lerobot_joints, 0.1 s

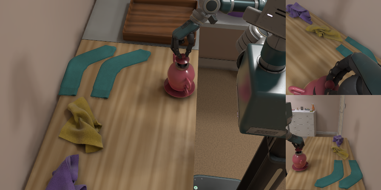R joints 109 127 -109 134 101 -61 -7, 280 -324 205, -8 28 -96, 96 29 0, 12, tips 15 30 124, 24 58 125, 6 56 125, -10 43 56, -22 42 51. Torso joints 730. Base. Camera 314 675 1135, 8 -63 -77, -99 -13 0
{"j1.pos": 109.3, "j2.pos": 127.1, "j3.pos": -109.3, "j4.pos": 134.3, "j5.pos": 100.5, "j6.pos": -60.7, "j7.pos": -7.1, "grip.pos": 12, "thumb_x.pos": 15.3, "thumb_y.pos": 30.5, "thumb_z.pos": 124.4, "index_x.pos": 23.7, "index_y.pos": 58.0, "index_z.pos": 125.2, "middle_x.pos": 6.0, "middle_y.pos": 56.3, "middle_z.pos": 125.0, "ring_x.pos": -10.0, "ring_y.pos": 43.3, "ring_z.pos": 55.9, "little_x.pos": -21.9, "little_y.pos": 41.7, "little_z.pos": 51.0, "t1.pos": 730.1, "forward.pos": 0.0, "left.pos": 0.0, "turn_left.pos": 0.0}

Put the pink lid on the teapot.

{"j1.pos": 109.2, "j2.pos": 127.3, "j3.pos": -109.3, "j4.pos": 134.2, "j5.pos": 100.5, "j6.pos": -60.8, "j7.pos": -7.4, "grip.pos": 0, "thumb_x.pos": 16.3, "thumb_y.pos": 42.8, "thumb_z.pos": 120.9, "index_x.pos": 22.3, "index_y.pos": 51.6, "index_z.pos": 123.4, "middle_x.pos": 5.8, "middle_y.pos": 50.7, "middle_z.pos": 122.5, "ring_x.pos": -9.8, "ring_y.pos": 43.7, "ring_z.pos": 55.3, "little_x.pos": -21.6, "little_y.pos": 41.7, "little_z.pos": 51.0, "t1.pos": 730.3, "forward.pos": 0.0, "left.pos": -0.2, "turn_left.pos": 0.0}
